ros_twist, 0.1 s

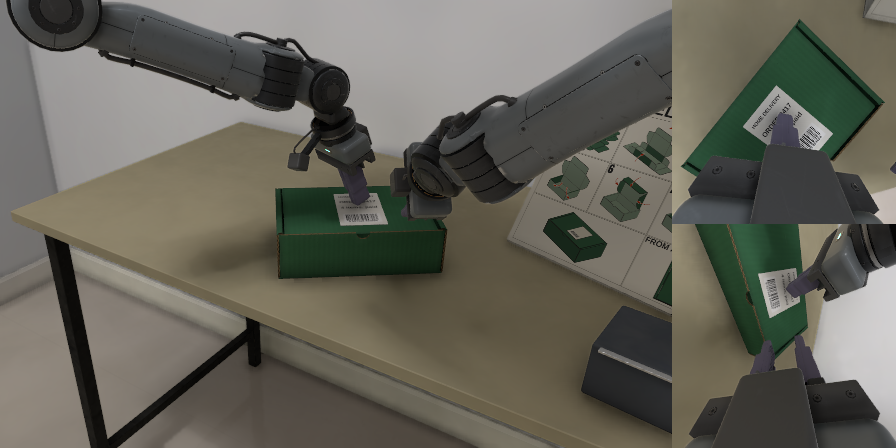R 334 26 148, 47 65 -60, 35 49 80, 31. L 360 162 98, 38 -5 -93, -10 -99 1, 0. Base. Camera -300 -517 522, 60 66 -45, 75 -66 2

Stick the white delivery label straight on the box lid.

right_twist: {linear: {x: 0.156, y: -0.132, z: 0.037}, angular: {x: 0.00, y: 0.00, z: 0.00}}
right_gripper: {position: 0.064}
left_twist: {linear: {x: 0.002, y: 0.001, z: -0.038}, angular: {x: 0.00, y: 0.00, z: 0.00}}
left_gripper: {position: 0.001}
cmd_vel: {linear: {x: 0.000, y: 0.000}, angular: {z: 0.00}}
